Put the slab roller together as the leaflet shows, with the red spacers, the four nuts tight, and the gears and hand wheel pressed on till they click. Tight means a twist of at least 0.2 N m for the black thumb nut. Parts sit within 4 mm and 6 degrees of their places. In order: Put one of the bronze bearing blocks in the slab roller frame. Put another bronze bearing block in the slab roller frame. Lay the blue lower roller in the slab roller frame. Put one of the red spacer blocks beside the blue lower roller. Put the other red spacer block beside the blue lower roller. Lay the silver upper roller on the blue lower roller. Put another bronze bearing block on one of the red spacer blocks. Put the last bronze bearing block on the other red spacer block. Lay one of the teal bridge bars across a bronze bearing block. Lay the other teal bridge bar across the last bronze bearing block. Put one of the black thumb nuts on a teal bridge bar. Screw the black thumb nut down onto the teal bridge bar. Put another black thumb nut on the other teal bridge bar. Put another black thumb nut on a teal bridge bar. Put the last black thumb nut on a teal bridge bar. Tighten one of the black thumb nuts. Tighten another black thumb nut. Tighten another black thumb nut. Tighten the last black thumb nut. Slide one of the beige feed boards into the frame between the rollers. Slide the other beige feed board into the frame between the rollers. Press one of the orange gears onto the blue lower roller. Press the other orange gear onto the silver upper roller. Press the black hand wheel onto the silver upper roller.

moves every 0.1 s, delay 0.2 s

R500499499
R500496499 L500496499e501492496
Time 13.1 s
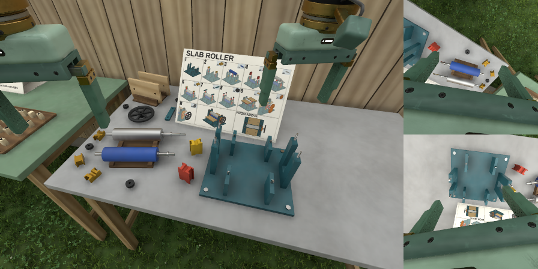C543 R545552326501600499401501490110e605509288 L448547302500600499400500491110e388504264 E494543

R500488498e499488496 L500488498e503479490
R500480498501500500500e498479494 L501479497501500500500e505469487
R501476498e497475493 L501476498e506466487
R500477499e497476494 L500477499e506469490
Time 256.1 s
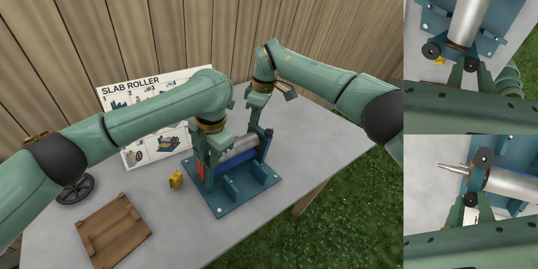C543 R545603370501600499449500414025e581548308 L505602329501600501558500419025e441560297 E494543

hold
L500499499
hold
hold
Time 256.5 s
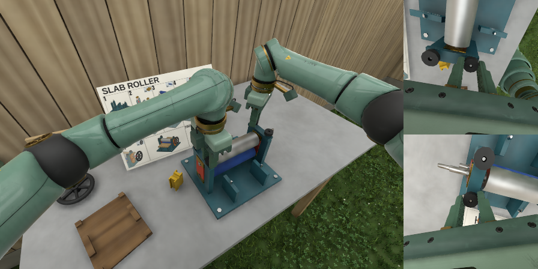C543 R545603370501600499449500414025e581548308 L505602329501600501549500413024e442561297 E494543

R499499499500501500500 L500499499500499500500
R499499499500505500500 L500499499500504500500
R499499499500510500500 L500499499500509500500
R499499499500513500500 L500499499500512500500
R499499499500514500500 L500499499500513500500
R499499499500514500500 L500499499500514500500
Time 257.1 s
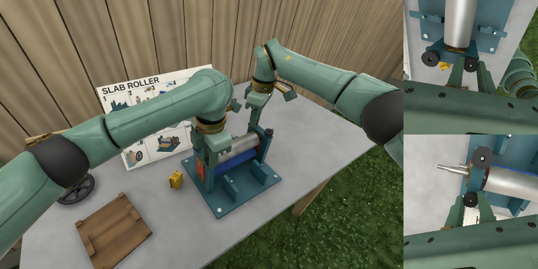C543 R545603370501600499443500418025e581548308 L505602329501600501544500410024e442561297 E494543

R499499499500514500500 L500499499501515500500
R499499499500514500500 L500499499501515500500
R499499499500515500500 L500499499500514500500
R499499499501515500500 L500499499500514500500
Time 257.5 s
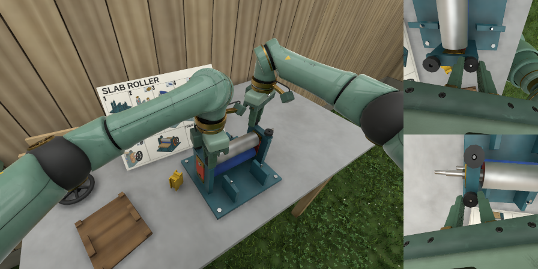C543 R545603370501600499430500429025e581549308 L505602329501600501528500404024e442563296 E494543

R499499499501514500500 L500499499500514500500
R500499499500510500500
L500499499501505500500
hold
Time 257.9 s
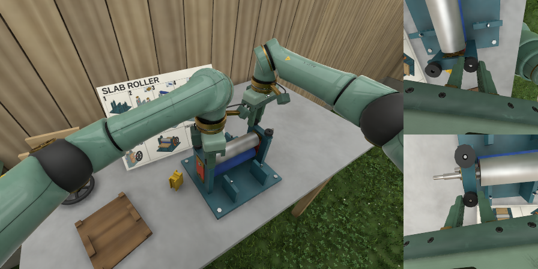C543 R545603370501600500419501441025e581549308 L505602329501600500513500401024e443563296 E494543

hold
hold
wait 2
L500499498
hold
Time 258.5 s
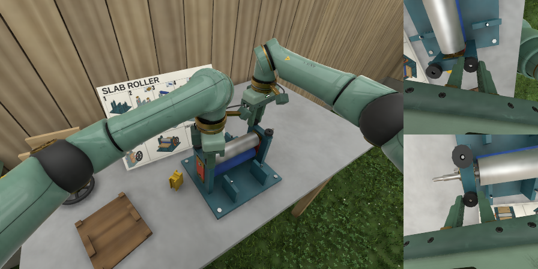C543 R545603370501600499418501443025e581549308 L506602329501600501511501401024e443564296 E494543

L500498498500502500500
hold
hold
R500499498500502500519 L500498498500502500520
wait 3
R500493500500498500500 L500494500500498500500
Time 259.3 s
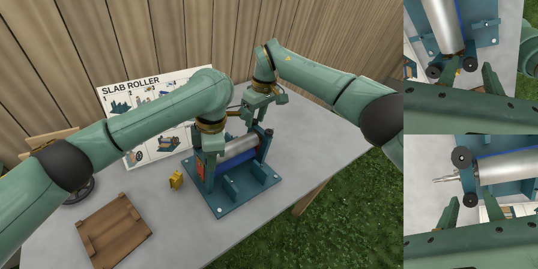C543 R545603370501600499417501444044e581549308 L506602328501600501510500401044e443563296 E494543

R500482499500493500500 L500483500500493500500
R501477498500480500500 L499478501500480500500
R502482496500464500500 L498483502500463500500
R502490495500452500500 L498491503499451500500
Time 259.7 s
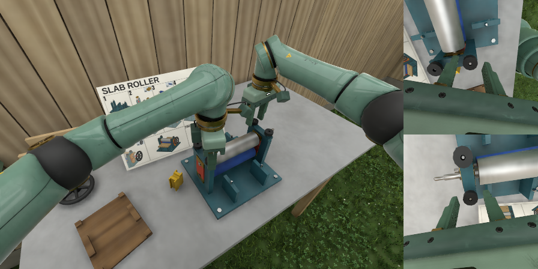C543 R545600370501600499420500441044e581547308 L506599328501600501514500401044e442561297 E494543

R502494495500447500500 L498494504499447499500e496483503
R503495495499446500500 L497495504499446499500e496485502
R503495494499447500500 L497495504499446500500
R502495494500447500500 L497496504499446500500
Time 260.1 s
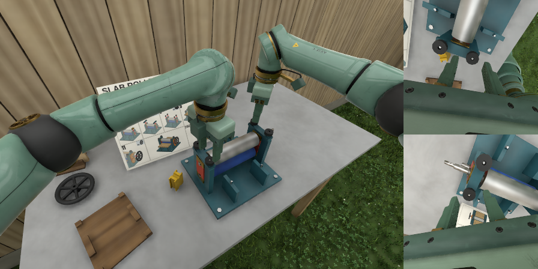C543 R546595369501600500469500405044e584542308 L505594330501600501569500428044e441552298 E494543

R503496494500446500500 L497497504500446500500
R503496495500446500500 L497497503500447500500
R503497495500447500500 L497496503499447499500
R502497495500447500500 L498497504499446499500
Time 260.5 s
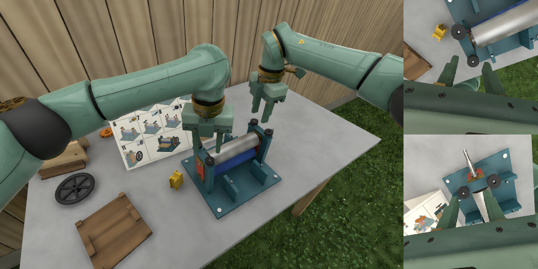C543 R547593367501600500545499411044e587539307 L504593332500600500600500498044e439545299 E494543

R503498495499446500500 L498497504499446500500
R503498495500446500500 L498497504499446500500
R503498494500447500500 L497497504500446500500
R502498494500447500500 L497498504500447500500
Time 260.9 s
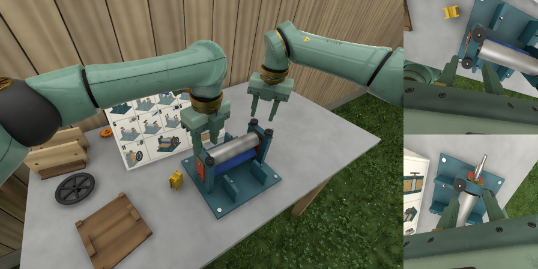C543 R548592365501600499597499477044e590535305 L503592334500600500566500575044e439536299 E494543

R503497495500446500500 L497498503499447499500
R503498494500446500500 L497498504499446499500
R503498494500447500500 L497498504500446500500
R503499494500447500500 L498498503500447500500
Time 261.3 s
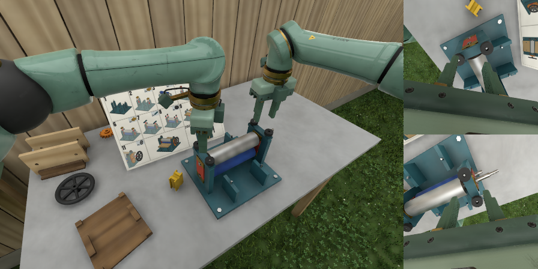C543 R549592363501600500590499543044e592533304 L502591335500600500504500600044e439531299 E494543

R503499494500447500500 L498498503500447500500e505484497
R503499495500446500500 L498499504499446499500
R503499494500446500500 L497499505499446499500
R503500494500447500500 L497499505500446499500e507483496
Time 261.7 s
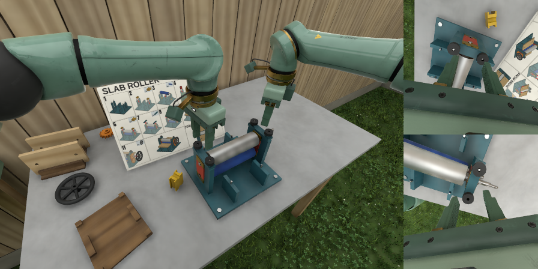C543 R551591360500600500526500597044e595530303 L500591337500600500426500567044e441523297 E494543

R503500494500447500500 L497499504500446500500e507487497
R503501493500447499500 L497499504500447500500e504495499
R503503493500447499500 L496501505499447500500e500501500
R503504494500452500500 L496502506500446499500e499504501
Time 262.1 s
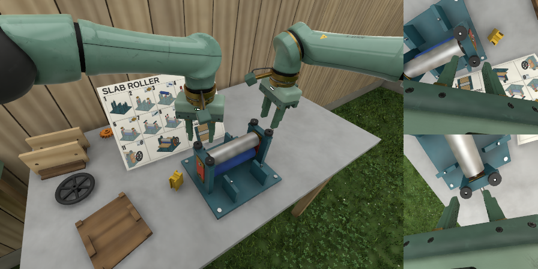C543 R552592358500600500451500587044e597528301 L499591340500600500400500495044e444519296 E494543

R503506496500461500500 L497502505500446499500e498504501
R502505497500474500500 L497503504500452500500e498504500
R500503498500488500500 L497505503500460500500
R500500499500497500500 L499505502500473500500
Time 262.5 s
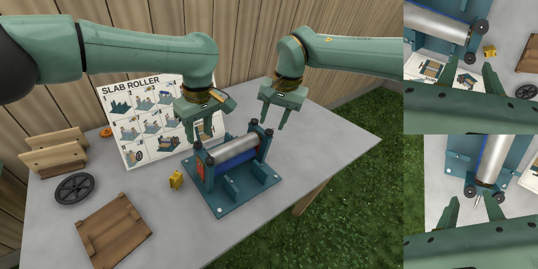C543 R553594356500600500409500542044e599528300 L498591342500600500431500427044e443520296 E494543

L500503500500488500500
L500500499500497500500
hold
hold
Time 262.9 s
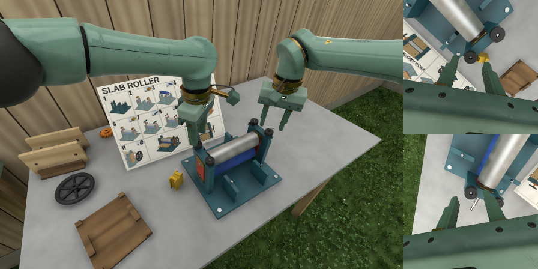C543 R553594356500600500407500536044e599528300 L497593342500600500458500409044e444520296 E494543

R499508500500493500500 L500508500500495500500
R499516501500486500500 L500517500500489500500
R500519501500484500500 L500520500500487500500
R500515500500486500500 L500517500500488499500
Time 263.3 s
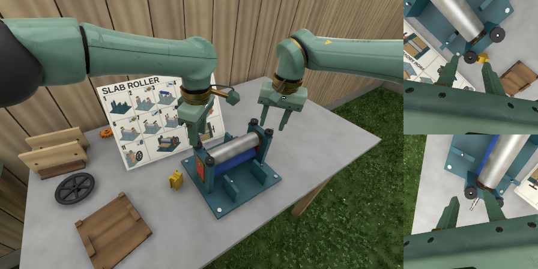C543 R553595356500600500406500533044e599529300 L497594343500600500461500408044e445521297 E494543

R500508499500492500500 L500509500
L499503499500498500500
hold
hold
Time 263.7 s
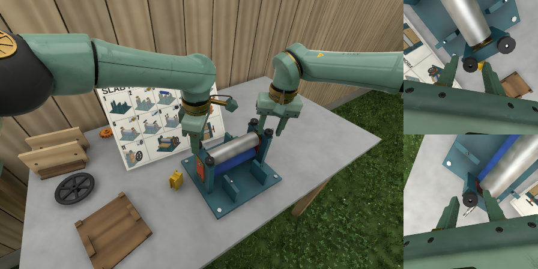C543 R553602356500600500401500514044e598531301 L497601343501600500475500403044e445524297 E494543

R500500500500523500460 L500500500501523500460
R500500499500546500460 L500500500501546500460
R500500499500557500467 L500500500500556500460
R499500499500558500500 L500499499500557500490
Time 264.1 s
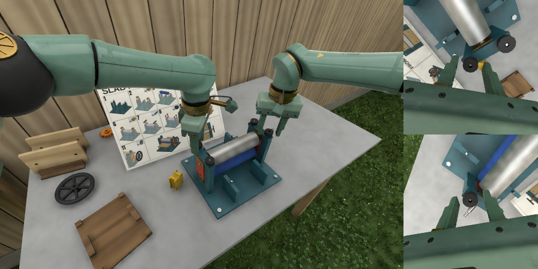C543 R553602356500600500406500535025e598532301 L497601343500600500456501410028e444526298 E494543

R499500499500558500500 L500499499501558500490
R499500499500558500500 L500499499501558500490e496511502
R499500499500558500500 L501499499501558500500
R499500499499558500500 L501499499501557500500
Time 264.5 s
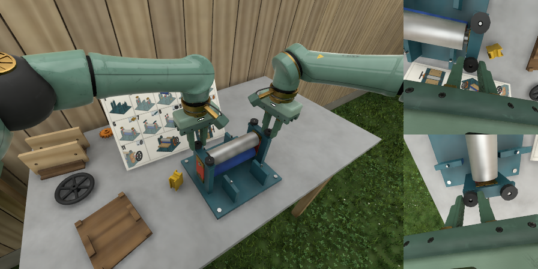C543 R553602356501600500453500588025e599533301 L497601343501600500407501462026e441531298 E494543

R499500499499558501500 L501499499501557500500
R499500499500557501500 L501499499501558500500
R499500499500557500500 L501499499501558500500
R499500499499558500500 L501499499501558500500
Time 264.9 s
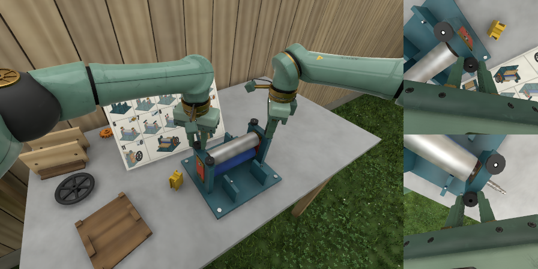C543 R553602356500600499544500590025e599536301 L497601343501600500414501552026e440538299 E494543

R499500499500558501500 L501499499501557500500
R499500499500558501500 L501499499501557500500
R499500499499558501500e501512500 L501500499501558500500
R499500499499558501500 L501500498501558500500
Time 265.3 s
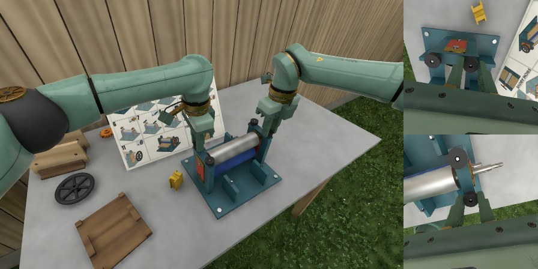C543 R553602356501600499592500538025e599538301 L497601343501600499470501596026e440543299 E494543

R499500499500558501500 L501500498501558500500e499510498
R499500499500558501500 L501500498502558499500
R499500499500558501500 L500500498501558499500
R499500499500558501500 L500500498501558499500
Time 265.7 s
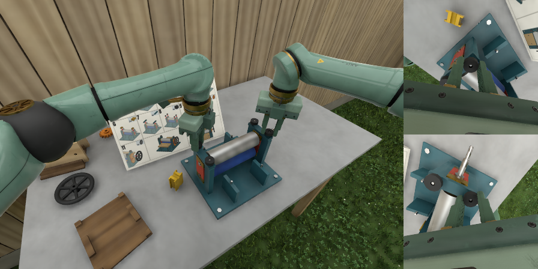C543 R553602356500600499585499448025e600543301 L497601343500600499559501580026e440548299 E494543

R499500499500557501500 L500500498501557499500
R499500499500557501500 L500500498501557499500
R499500499500558501500 L500500498501558499500
R499500499500558500500 L500500498501558499500
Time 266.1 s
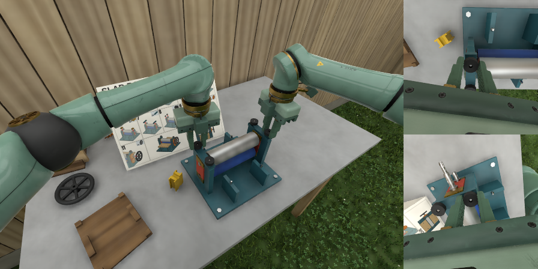C543 R553602356500600499529499404025e600546300 L497602343500600499598501521026e441552298 E494543

R499500499500558500500 L500500498500558500500
R499501499500558500500 L500500498500558500500
R499501499500558501500 L500500498500558500500
R499501499500554501500 L500500498500554500500
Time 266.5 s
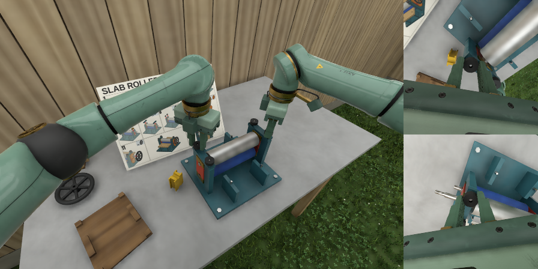C543 R553602356500600500440500420025e599550300 L497602343500600500575500434026e442558297 E494543

R499501499500535500500 L499500498500535500500
hold
hold
hold
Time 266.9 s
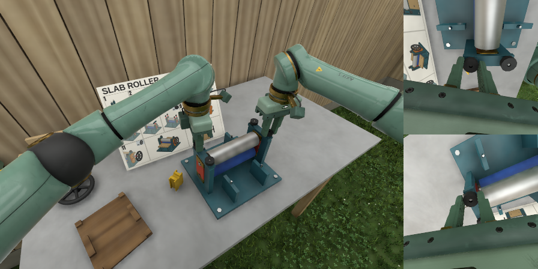C543 R553602356500600500405500470025e599553300 L497602343500600500522500403026e443561297 E494543

R499499499500500500500 L499499499500500500500
hold
hold
hold
R499499499500500500500 L499499499500500500500
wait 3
R499500499500498500513 L499500499500497500512
R499500499500492500500 L499500498500492500500
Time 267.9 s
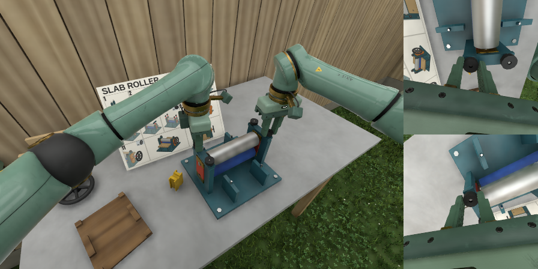C543 R553602356500600500404500471025e599553300 L497602343500600500521500402026e443561297 E494543

R499500499500474500500 L500500498500474500500
R500500499500455500500 L500499499500457500500
R501500499500446500500 L501499500500448500500
R501500499500444500500 L500499500500446500500
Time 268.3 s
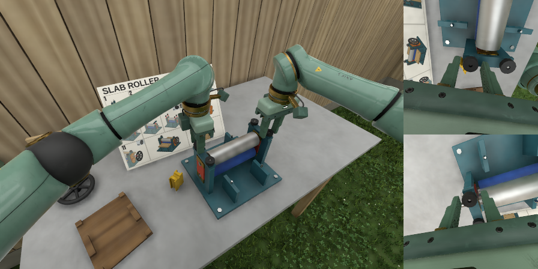C543 R553602356500600500420500439038e599551300 L497602343500600500553500415038e443559297 E494543

R500499500501444500500 L500499499500446500500
R500499500501444500500 L500499499500446500500
R500499499500444499500 L500499499500446500500
R500499499500444499500 L500499500500446500500
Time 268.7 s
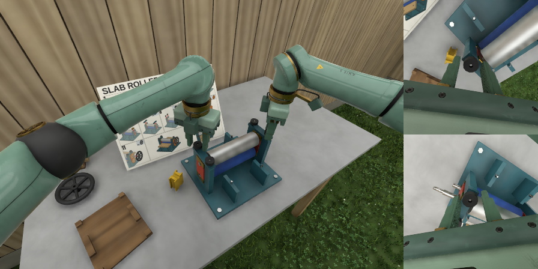C543 R553602356500600500489500401038e600548300 L497602343499600500597501477038e441555298 E494543

R500499499500444500500 L500500500500447499500
R500499500501444500500 L500499500500447499500
R501499500501444500500 L500499499500446500500
R500499499500444500500 L500499499499446500500
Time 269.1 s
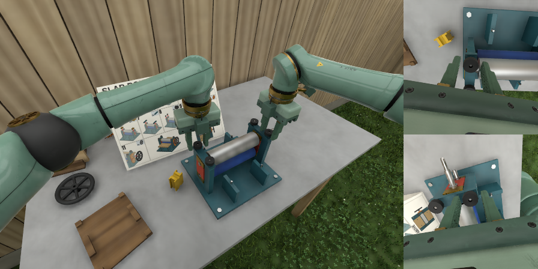C543 R553602356500600500564500423038e600544301 L497602343500600500586500551038e440551299 E494543

R500499499500444500500 L500500499499446500500
R500499500501444500500 L500499500500446500500
R500499499501444499500 L500499500500446500500
R500499499500444499500 L500499499500447499500
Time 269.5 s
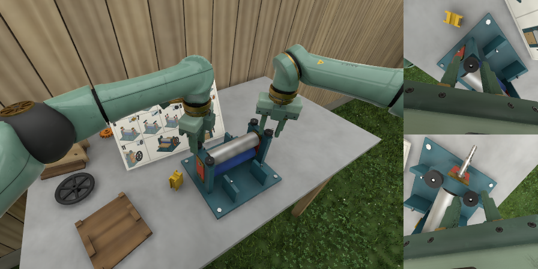C543 R553602356500600500599500484038e600541301 L497602343499600499534501594038e440547299 E494543

R500500499500444500500 L500499499500447499500
R500499500500444500500 L500499500499446500500
R500499499500444500500 L501499500499446500500
R500499500501444500500 L501499499500446500500e502485500
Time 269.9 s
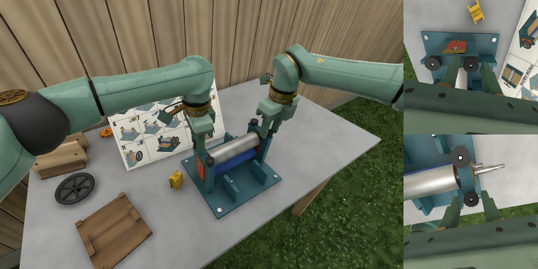C543 R554602356500600500580500560038e600538301 L497602343500600500459500591038e440543299 E494543

R500500499501444500500 L500499499500446500500
R500499499500444500500 L499499499500446499500
R500499499500444499500 L500499500500447499500
R500500500500444499500 L500499500500447499500
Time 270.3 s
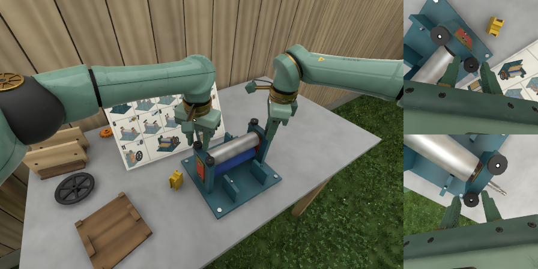C543 R553602356500600500512500599038e600536301 L497601343500600499406500535038e441537299 E494543

R500499500500444500500 L500500499499446500500
R500499499500444500500 L500499499499446500500e505484497
R500499499501444500500 L500499500500446500500
R500499499501444500500 L500499500500446500500
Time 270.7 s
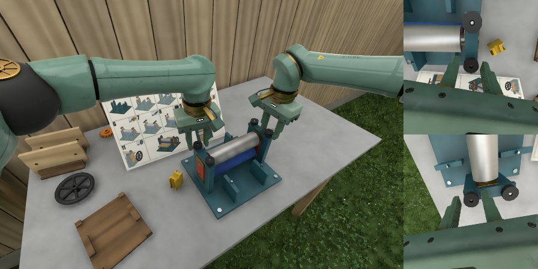C543 R554602356500600500436500577038e599534301 L497602343500600499408500460038e442532299 E494543

R500499500500444499500 L500500500500446499500
R499500500500447499500 L500499500500450499500
R499500499500466500500 L500499499500468500500
R500499499500487500500 L500499499
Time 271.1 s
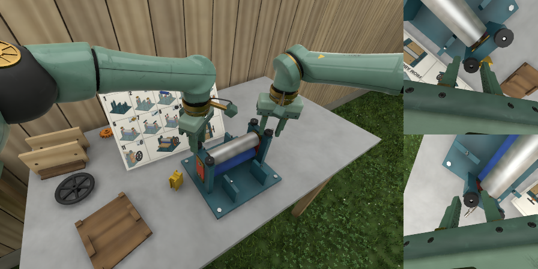C543 R553602356500600500400500498038e598531301 L497602343500600500471500404038e445526298 E494543

hold
hold
hold
hold
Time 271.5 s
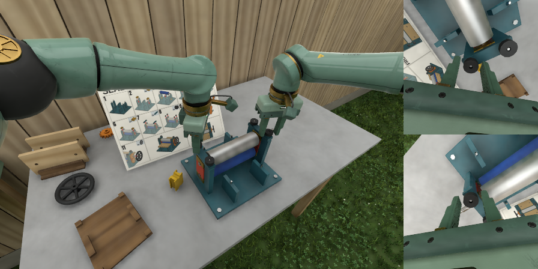C543 R553602356500600500401500487038e598531301 L497602343500600500481500402038e445525297 E494543

R500499499500523500462 L500499499500522500462
R500500499500545500500 L500499499500543500500e495509502
R500500499500556500500 L499500499500554500500
R500500499499557501500 L500500500501555500500
